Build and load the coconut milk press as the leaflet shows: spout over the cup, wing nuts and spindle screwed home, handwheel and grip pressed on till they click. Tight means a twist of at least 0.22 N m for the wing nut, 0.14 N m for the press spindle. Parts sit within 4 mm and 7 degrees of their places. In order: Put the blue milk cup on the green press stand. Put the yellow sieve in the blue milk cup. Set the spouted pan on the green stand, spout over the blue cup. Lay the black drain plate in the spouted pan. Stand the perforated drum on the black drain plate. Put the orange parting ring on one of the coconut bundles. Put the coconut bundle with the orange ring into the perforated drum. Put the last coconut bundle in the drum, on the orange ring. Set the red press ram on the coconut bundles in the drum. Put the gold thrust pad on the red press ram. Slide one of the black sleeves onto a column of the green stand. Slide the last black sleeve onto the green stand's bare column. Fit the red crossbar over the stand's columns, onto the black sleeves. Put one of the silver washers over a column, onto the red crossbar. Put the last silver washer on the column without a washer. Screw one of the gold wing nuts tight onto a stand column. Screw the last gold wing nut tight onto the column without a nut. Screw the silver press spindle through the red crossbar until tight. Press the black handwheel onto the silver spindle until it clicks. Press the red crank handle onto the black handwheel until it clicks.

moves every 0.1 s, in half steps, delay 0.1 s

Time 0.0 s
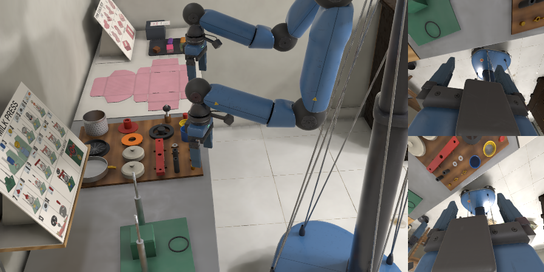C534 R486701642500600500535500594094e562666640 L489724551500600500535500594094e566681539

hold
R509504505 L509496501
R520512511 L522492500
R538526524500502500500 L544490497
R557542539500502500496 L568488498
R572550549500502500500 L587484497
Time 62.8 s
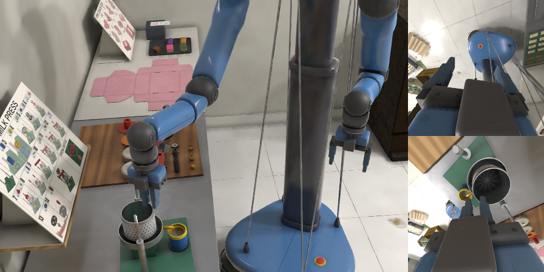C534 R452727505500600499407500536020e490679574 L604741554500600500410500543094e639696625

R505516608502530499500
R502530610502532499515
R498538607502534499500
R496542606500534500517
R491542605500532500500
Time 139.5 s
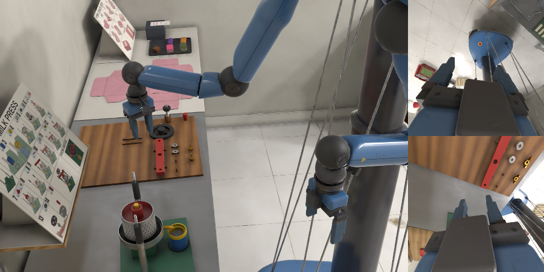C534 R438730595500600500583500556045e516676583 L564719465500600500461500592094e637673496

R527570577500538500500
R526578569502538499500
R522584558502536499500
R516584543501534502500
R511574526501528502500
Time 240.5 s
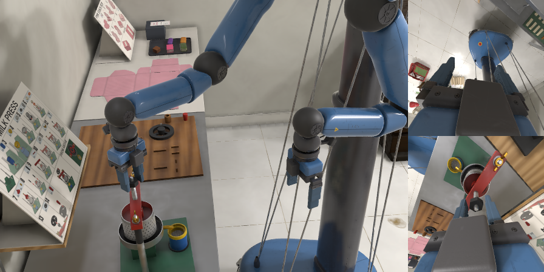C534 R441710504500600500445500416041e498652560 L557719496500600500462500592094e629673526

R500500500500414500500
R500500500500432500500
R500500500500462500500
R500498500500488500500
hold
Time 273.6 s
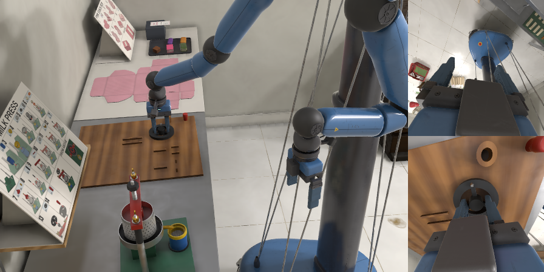C534 R444772662500600500599500510042e504670631 L557719496500600500462500592094e629673526

hold
hold
hold
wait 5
R501484493
R501466482
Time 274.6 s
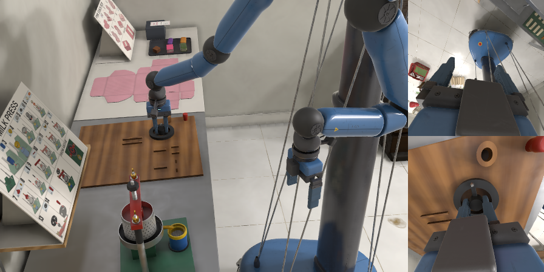C534 R444772662500600500599500510031e504670631 L556719496500600500462500592094e629673526

R499450455
R498442425
R495442409
R495442403500498500500
R494444401
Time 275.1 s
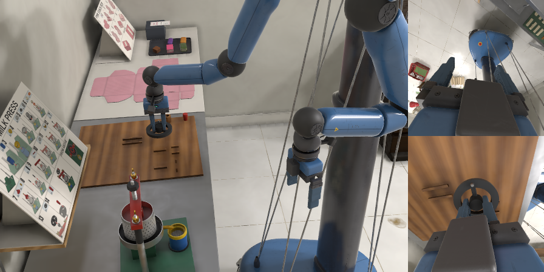C534 R443758645500600501599500510031e516678621 L557719496500600500462500592094e629673526

R494446401
R494446401
R494444401
R494442401498498501500
R494442401
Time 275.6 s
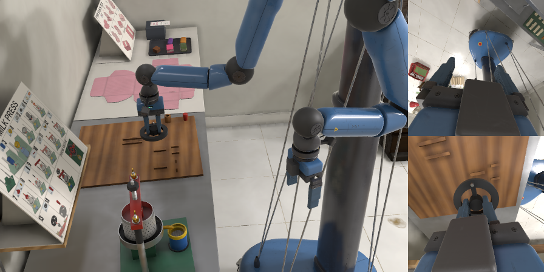C534 R442742618500600501599500511031e522681612 L556719496500600500462500592094e629673526

R494442401
R492440402
R494442401
R496446400
R498448399499498498500
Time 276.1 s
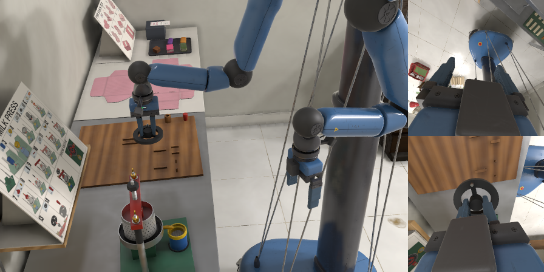C534 R441727591499600501599501512031e520680605 L556719496500600500462500592094e629673526

R499450397
R498452395
R500456394
R501458396
R501458396498498501500
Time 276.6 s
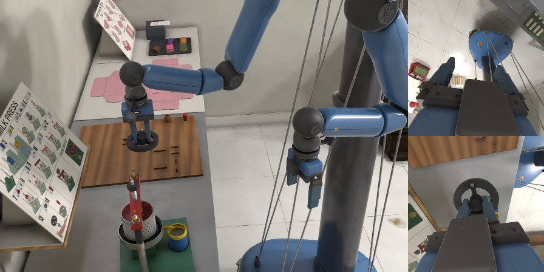C534 R441714562500600501599500513031e512676595 L556719496500600500462500592094e629673526

R500460394
R500462394
R502464393
R502464393
R502468393
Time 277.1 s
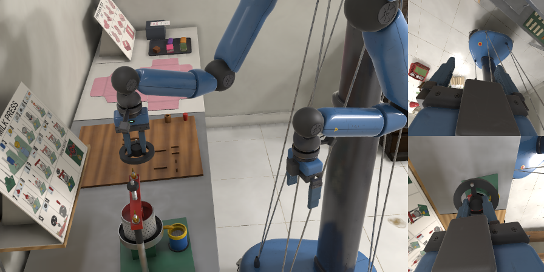C534 R441704533500600500599500514031e504668579 L556719496500600500462500592094e629673526

R502472393500498500500
R500482400
R501492413
R502506441
R500514468
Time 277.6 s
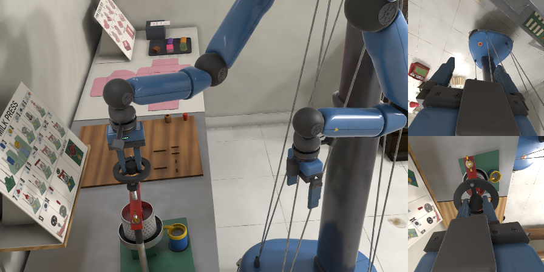C534 R442699507500600501599500515031e498654562 L556719496500600500462500592094e629673526

R499512487
R499504498
hold
R500500500
hold
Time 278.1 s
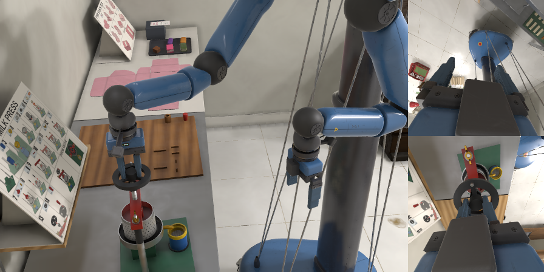C534 R442702504500600500599500514031e498652560 L556719496500600500462500592094e629673526

hold
hold
hold
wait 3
R499498503
hold
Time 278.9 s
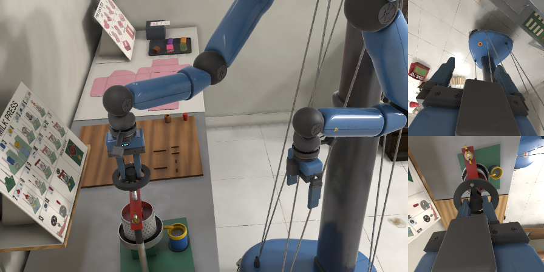C534 R442702504500600500599500514031e498652560 L556719496500600500462500592094e629673526

hold
hold
R501504502500498500500
R499508503
R499510503
R498510501
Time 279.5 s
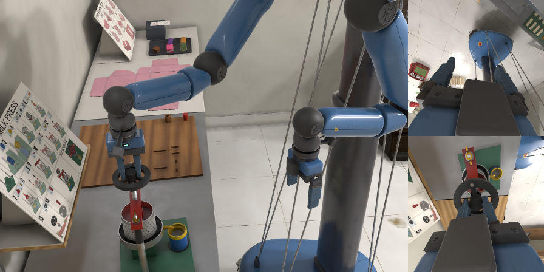C534 R441703504500600500599500515031e498652560 L556719496500600500462500592094e629673526

R500512500
R500512500
R501514502
R499514503
R499512503
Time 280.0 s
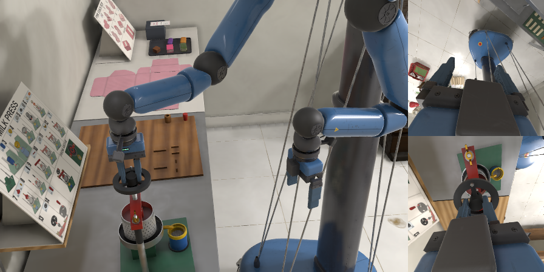C534 R441706504500600500599500515031e498652560 L557719496500600500462500592094e629673526

R499508503
R501512502
R501516502
R499520503
R499524503
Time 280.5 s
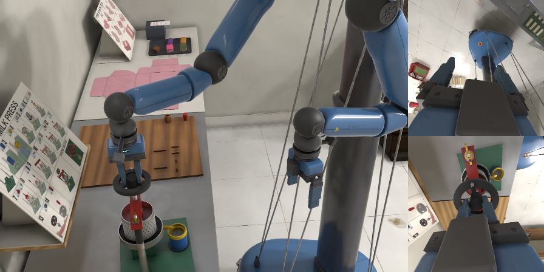C534 R441707504500600500599500515031e498652560 L557719496500600500462500592094e629673526

R499528503
R499530503
R500530504
hold
hold
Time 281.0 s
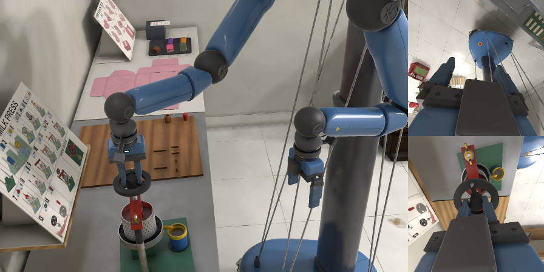C534 R441707504499600499599501515031e498652560 L557719496500600500462500592094e629673526

R500522504
R500514504
R500506504
R500498504
R500496504
R499492503
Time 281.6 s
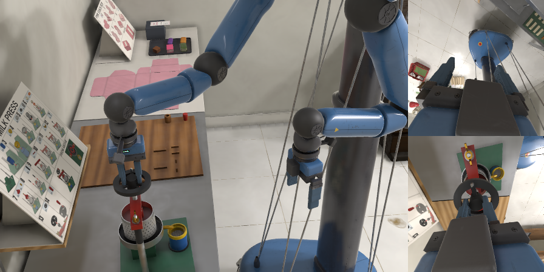C534 R441707504500600500599500515031e498653560 L556719496500600500462500592094e629674526

hold
hold
R501498502500500500500
hold
hold
hold
R501498502500500500500
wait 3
R501500502500500500510
hold
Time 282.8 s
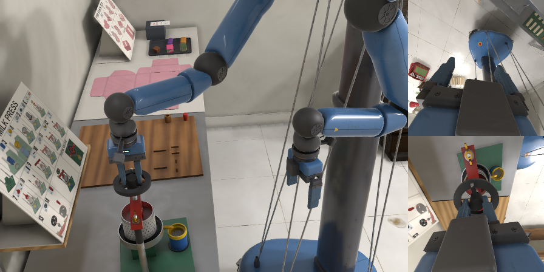C534 R441707504500600500599500515031e498653560 L556719496500600500462500592094e629673526

hold
hold
R500494500
R500476504
R498460516
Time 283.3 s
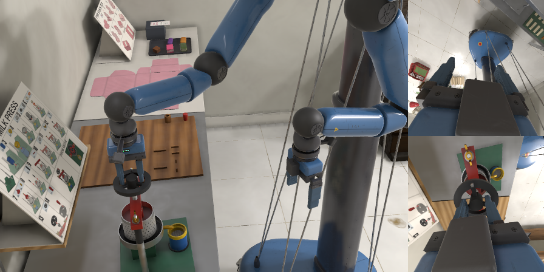C534 R441706504500600500599500515041e498653560 L556719496500600500462500592094e629673526

R494464550500498500500
R490476582
R490496601502496499500
R491512610502494499500
R493524611
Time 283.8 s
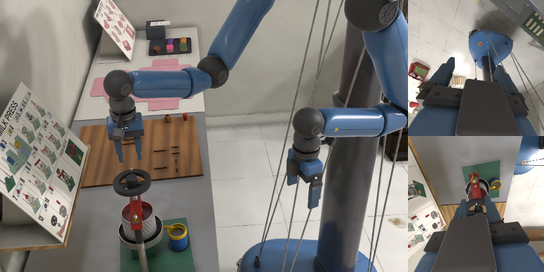C534 R439700523499600500598501518041e499660569 L557719496500600500462500592094e629673526

R495530610500496500500
R498534607500494500500
R504536604502494499497
R508536605502496499500
R512538603502496499496
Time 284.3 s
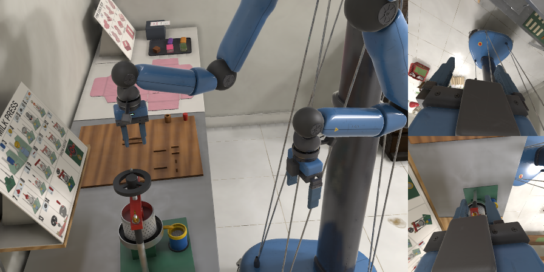C534 R439709552500600500597500522039e506671587 L556719496500600500462500592094e629673526

R516542602502496499500
R522542601500496500500
R526542600500496500500
R527542597502496499500
R529542596503496501497
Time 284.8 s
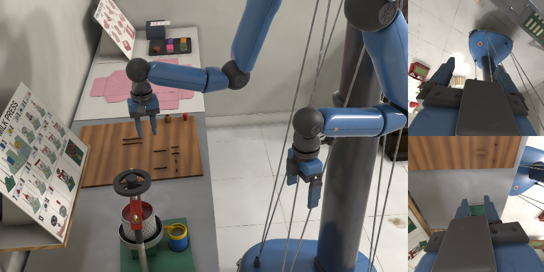C534 R444720581500600499596500526037e518679600 L556719496500600500462500592094e629673526

R529544598501494502500
R529544598500494500500
R529540598502496499500
R527540599502496499500
R526540600
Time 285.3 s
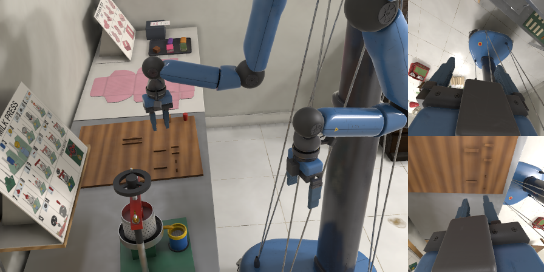C534 R452732608500600500595500531034e530683608 L557719496500600500462500592094e629673526

R526538602500496500500
R526538602502494499500
R522536601503496501500
R520536602503496501500
R521536604502496499500
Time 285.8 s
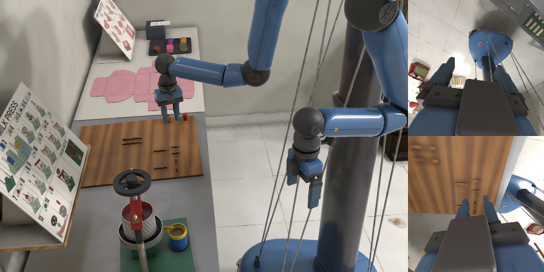C534 R459742635500600499594501535034e535684612 L557719496500600500462500592094e629673526

R519536605502496499500
R518534603500496500500
R518534603500494500500
R517534605503494501500
R516534602
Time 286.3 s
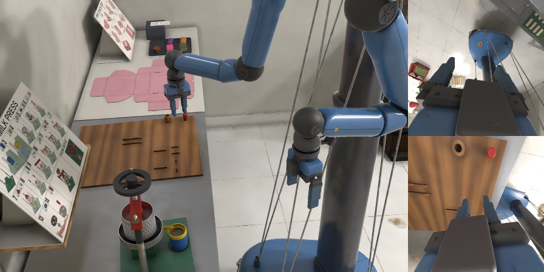C534 R464752664500600499592501539034e531683619 L557719496500600500462500592094e629673526

R514532592502496499500
R510526578
R506520556502498499500
R503514533
R502506514
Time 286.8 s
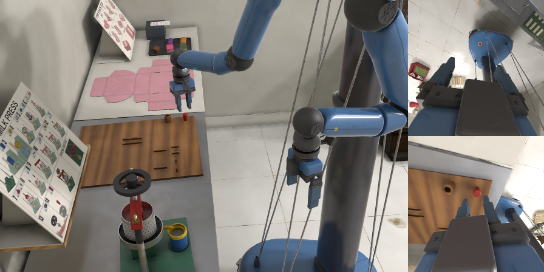C534 R467760684500600499591500542034e524679631 L556719496500600500462500592094e629673526

R500502506
hold
hold
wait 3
R501498497
hold
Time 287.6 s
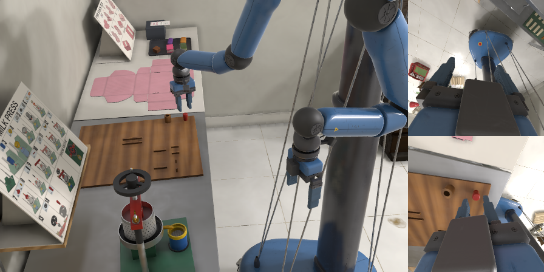C534 R467761686500600500591500542034e522678633 L556719496500600500462500592094e629673526

R499500498
hold
hold
R500502500
R501518502
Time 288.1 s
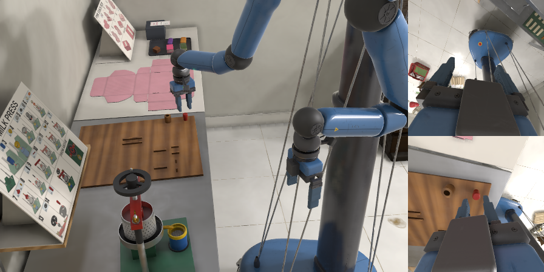C534 R467761685500600500591500542034e523678633 L557719496500600500462500592094e629673526

R501536502
R500542500
R500538500
R500526500
R500514500
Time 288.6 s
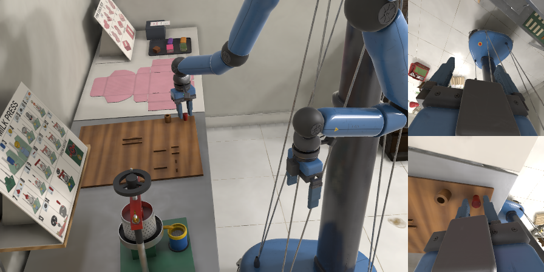C534 R468770685500600500591500542034e520676636 L556719496500600500462500592094e629673526

R500508500
R500506500
hold
hold
R500498500500500500466
hold
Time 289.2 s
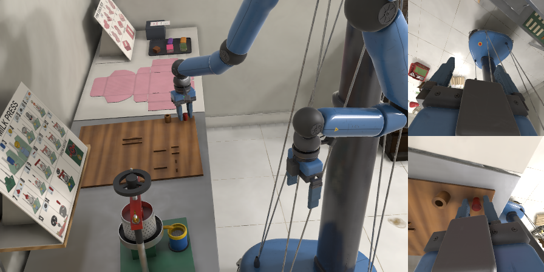C534 R467772685500600500591500542034e518675637 L557719496500600500462500592094e629673526

hold
hold
hold
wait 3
R500484494
R496468480
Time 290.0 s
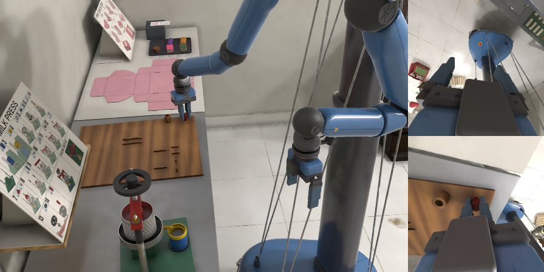C534 R467772685500600500591500542019e518675637 L556719496500600500462500592094e629673526

R492460449
R487456421
R482454404
R480456398
R482458397
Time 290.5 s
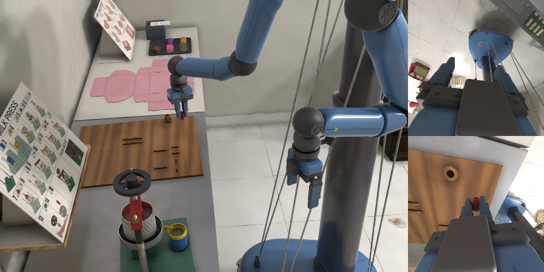C534 R465761670500600501591500542019e527681624 L557719496500600500462500592094e629673526

R482460397
R480460398
R479460396
R481460395
R481460395
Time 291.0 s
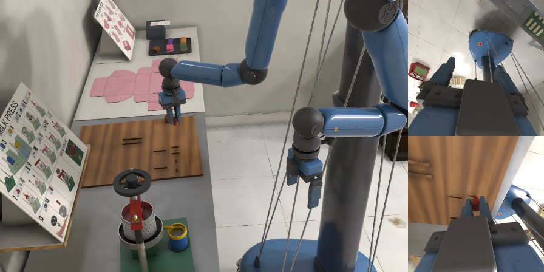C534 R459750642500600501591500542019e534684614 L557719496500600500462500592094e629673526

R479458396498500501500
R479460396
R481460395
R479458396
R479458396
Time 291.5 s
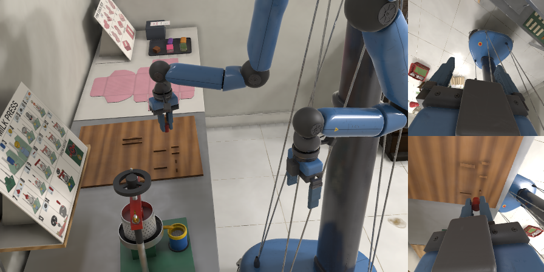C534 R454739614500600501591500542019e534684610 L557719496500600500462500592094e629673526

R479458396
R480456398
R480454398
R482454397
R483454399
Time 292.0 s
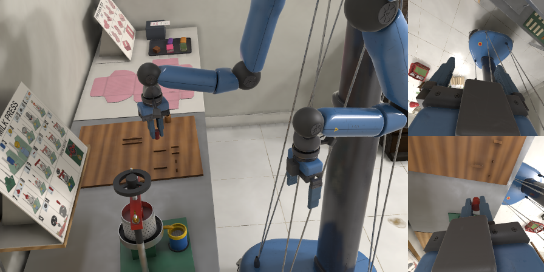C534 R449727586500600501591500542019e526682604 L557719496500600500462500592094e629673526

R483454399
R484452398
R484454398
R485454400
R487456399
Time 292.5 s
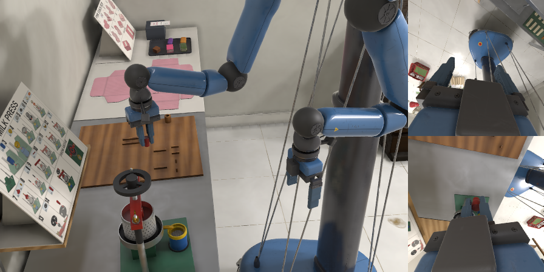C534 R444714558500600501591500542019e514676592 L556719496500600500462500592094e629673526

R487456399
R487456399
R487458399
R488466408
R490472422
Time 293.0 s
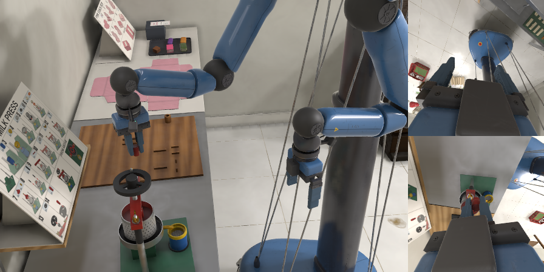C534 R441703530500600501591500542019e503666576 L556719496500600500462500592094e629673526

R493482447
R496492469
R498498486
R500498494
hold
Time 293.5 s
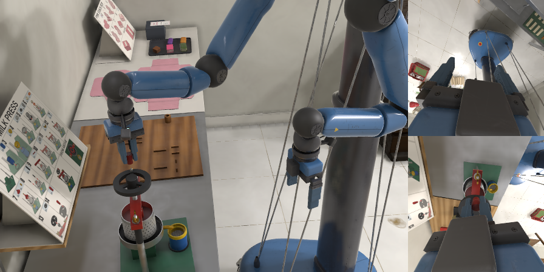C534 R439699517500600500591500542019e498658567 L557719496500600500462500592094e629673526

R499500498
hold
hold
hold
hold
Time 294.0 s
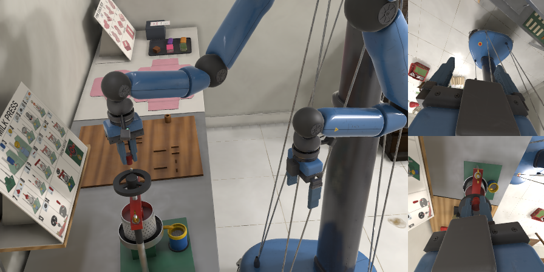C534 R439699517500600500591500542019e498658567 L556719496500600500462500592094e629673526

hold
R504504494
R506510489
R505514491
R501514497
R500514500
R500512500
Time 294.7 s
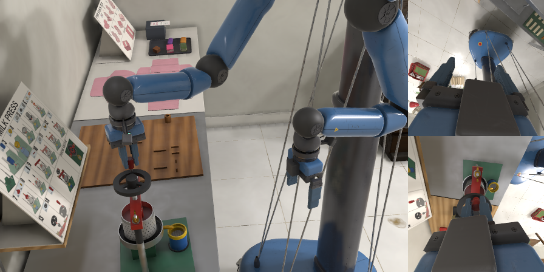C534 R440701515500600500591500542019e499658567 L557719496500600500462500592094e629673526

R500510500
R500508500
R500508500
R500510500
R500514500
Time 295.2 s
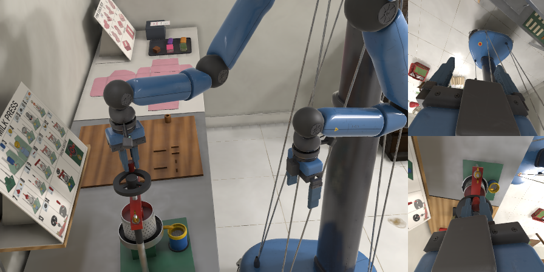C534 R440704515500600500591500542019e499658567 L557719496500600500462500592094e629673526

R501516502
R501520502
R500524500
hold
hold
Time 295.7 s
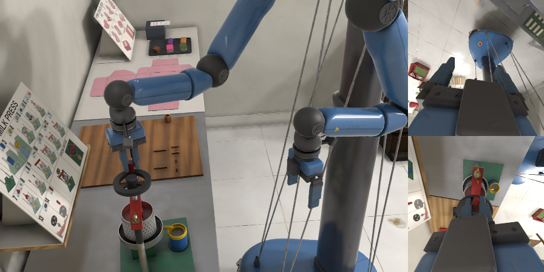C534 R440704515499600500591501542019e499658567 L557719496500600500462500592094e629673526

hold
R501518502
R501512502
R501504502
R501498502
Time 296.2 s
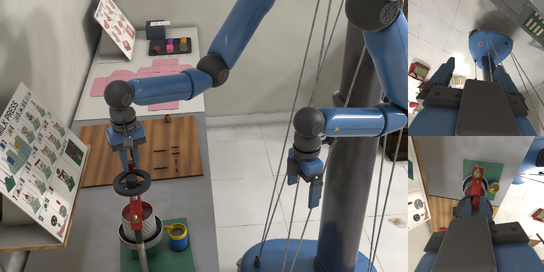C534 R440704515499600500591501542019e499658567 L557719496500600500462500592094e629673526

R501496502
R501494502
R501492502
hold
hold
R501498502
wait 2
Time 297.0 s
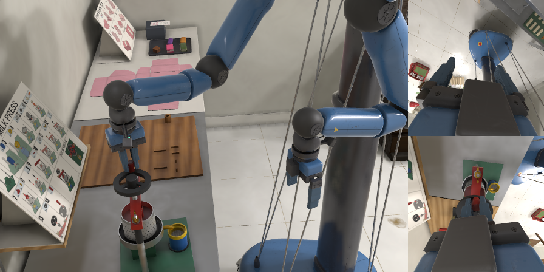C534 R440704515500600500591500542019e499658567 L556719496500600500462500592094e629673526

hold
R500500500
hold
hold
hold
R501500502500500500515
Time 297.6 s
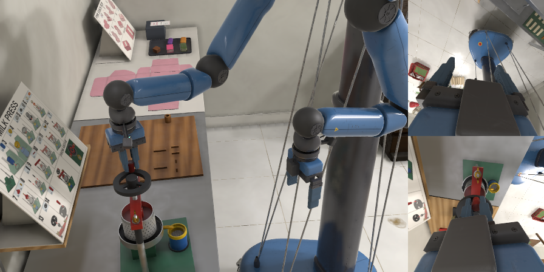C534 R440704515500600500591500542019e499658567 L557719496500600500462500592094e629673526

hold
hold
hold
R500494500
R500474500
R497456503
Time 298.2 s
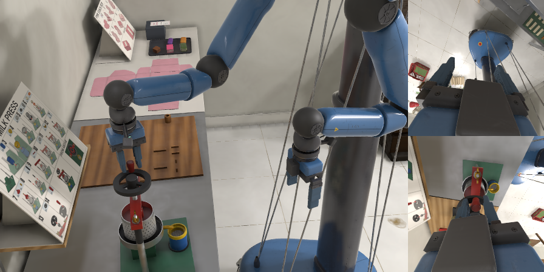C534 R440704515500600500591500542034e499658567 L557719496500600500462500592094e629673526

R483446518
R473452535500500500513
R474488558
R487530574500500500540
R516554576
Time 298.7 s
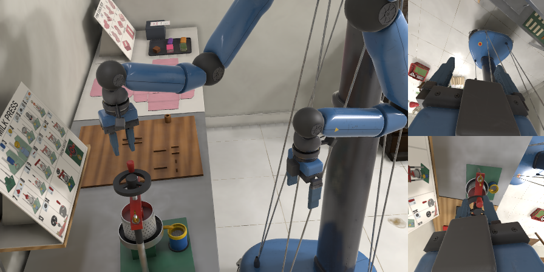C534 R435694522499600500591501542035e496658570 L557719496500600500462500592094e629673526

R544560564502500499540
R562560552502500499529
R572556544500500500516
R580548538
R587542534
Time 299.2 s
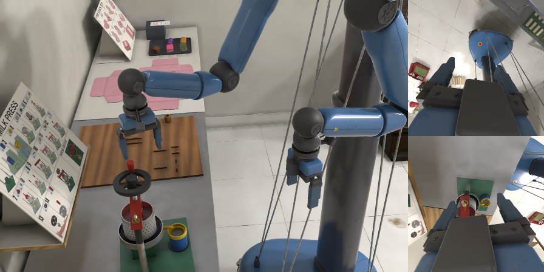C534 R447709539500600500591501542094e510672583 L556719496500600500462500592094e629673526

R591534528
R590528524
R579524519
R566520514
R546514507
